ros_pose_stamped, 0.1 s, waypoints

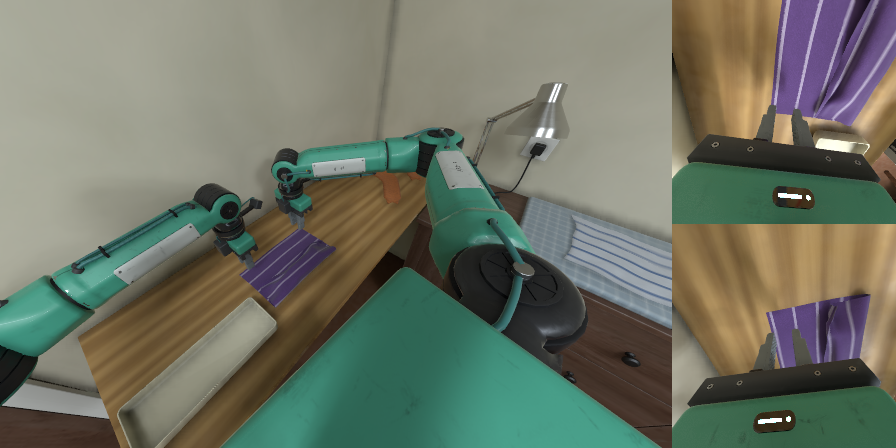R 575 -322 879, 0 0 -100, -99 -12 0, 24. L 553 -129 876, -1 0 -100, -99 -12 1, 24. Base. Head -43 45. Camera 116 -58 1393, 51 -49 -71, -69 -73 0
right_pose: {position: {x: 0.5749, y: -0.3216, z: 0.8791}, orientation: {x: 0.749, y: -0.662, z: 0.000, w: 0.003}}
right_gripper: {position: 0.0242}
left_pose: {position: {x: 0.5528, y: -0.1292, z: 0.8760}, orientation: {x: 0.750, y: -0.662, z: -0.005, w: 0.005}}
left_gripper: {position: 0.0238}
base: {forward: 0.0000, left: 0.0000, turn_left: 0.000}
head: {pan: -0.758, tilt: 0.784}

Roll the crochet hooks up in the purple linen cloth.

right_pose: {position: {x: 0.5857, y: -0.3208, z: 0.8587}, orientation: {x: 0.748, y: -0.664, z: 0.005, w: 0.002}}
left_pose: {position: {x: 0.5635, y: -0.1282, z: 0.8558}, orientation: {x: 0.752, y: -0.659, z: -0.004, w: 0.002}}
base: {forward: 0.0001, left: 0.0000, turn_left: 0.000}
head: {pan: -0.756, tilt: 0.784}
